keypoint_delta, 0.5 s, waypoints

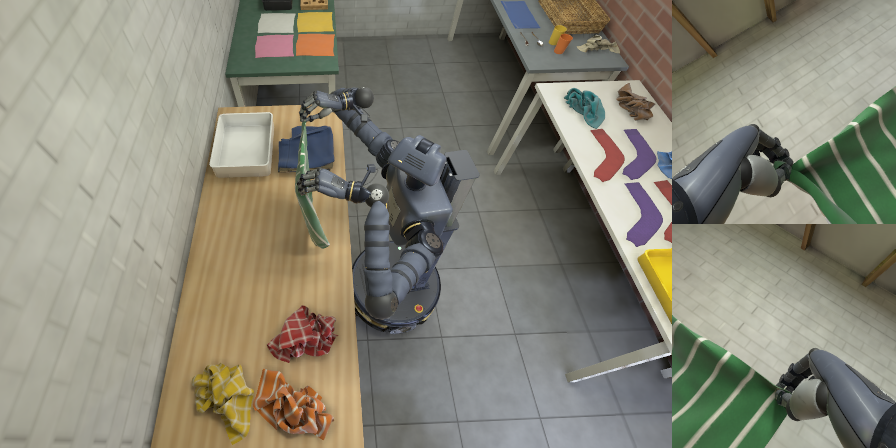R -114 872 976, -78 58 -24, -56 -82 -16, 0, tips 16 44 122, 20 56 126, 4 53 125, -13 49 121, -28 51 109. L -99 870 685, -80 58 18, 56 82 -13, 0, tips 15 -48 121, 22 -56 125, 4 -60 124, -13 -54 122, -28 -57 109. Base. Camera 1423, -1 85 53, 100 1 0

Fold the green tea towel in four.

R502499502500500499500500499t502521490i500483493m500492497r500500500l500499500 L500501499501501500501501500t502490495i499509496m500503499r500500500 B500500500
